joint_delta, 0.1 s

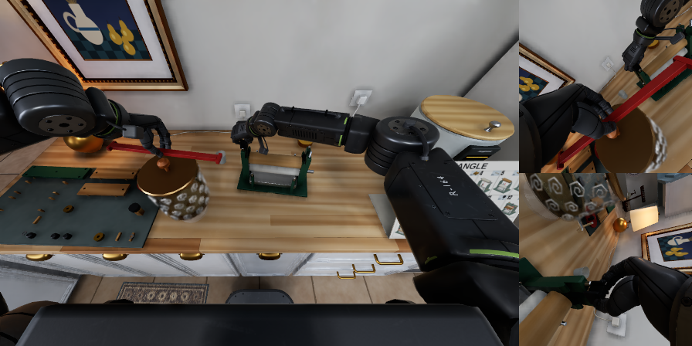R joints 85 16 -98 77 70 -36 -19, 625 61 215, 49 -6 -87, 15 99 1, 21, tips 12 22 104, 20 56 105, 5 56 105, -8 36 47, -18 35 43. L joints 122 75 -105 136 78 -74 55, 429 236 366, 0 0 -100, -99 14 0, 10, tips 13 -28 104, 21 -50 106, 6 -51 106, -9 -36 47, -18 -35 43. Torso joints 911. Base. Head 0 52. Camera 130 2 659, 61 0 -79, 0 -100 0

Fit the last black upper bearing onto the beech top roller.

R475493493485477520504485t502518494i499490497m499492497r500499500l500500500 L501499501500502499500490t502483494i498509497m499508496r500500500l500500500 B500500500
